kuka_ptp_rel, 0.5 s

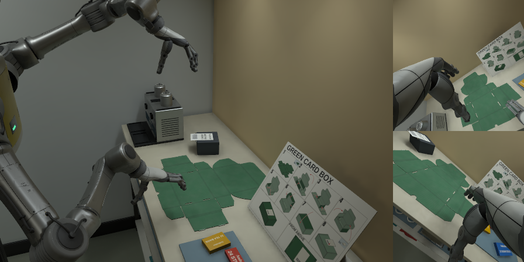R joints 26 44 -55 124 12 -78 65, 552 -164 929, 3 1 -100, 99 12 3, 104, tips 6 -39 115, 25 143 111, 7 143 112, -11 143 108. L joints 109 34 -69 73 -104 87 -118, 669 -52 1354, 0 0 -100, -100 0 0, 104, tips 9 10 133, 25 -112 135, 6 -113 135, -11 -113 131. Torso joints 841. Base. Camera 376 -1119 1651, 29 85 -43, 95 -32 -1

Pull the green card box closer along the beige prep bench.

R: PTP_REL {A1 0.13, A2 -1.49, A3 -0.03, A4 0.20, A5 0.71, A6 -1.94, A7 -1.22}
L: PTP_REL {A1 0.03, A2 0.01, A3 0.02, A4 -0.07, A5 0.03, A6 0.01, A7 -0.07}
